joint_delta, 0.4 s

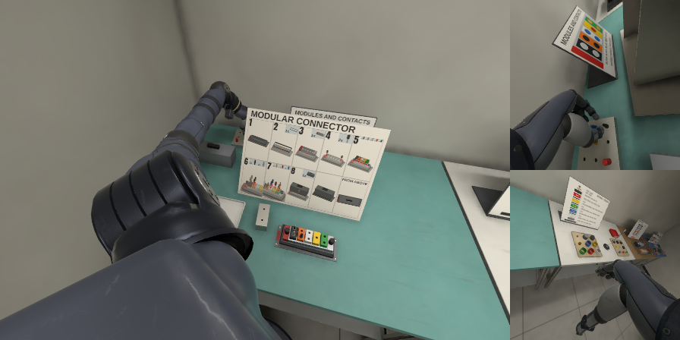R joints 19 123 -17 133 93 -42 42, 408 -364 337, 0 0 -100, 100 0 0, 96, tips 15 -12 123, 21 106 124, 4 106 125, -13 107 122, -28 104 102. L joints 15 57 17 47 78 -75 -69, 443 679 65, 0 0 -100, -94 34 0, 5, tips 15 -32 124, 15 -62 126, 6 -43 74, -10 -40 66, -22 -39 60. Torso joints 739. Base. Head 59 49. Camera 91 67 647, 34 56 -75, 85 -52 0

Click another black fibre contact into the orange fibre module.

L522486486458495513463499t500501500i500500500m500500499l500500500 B500500500
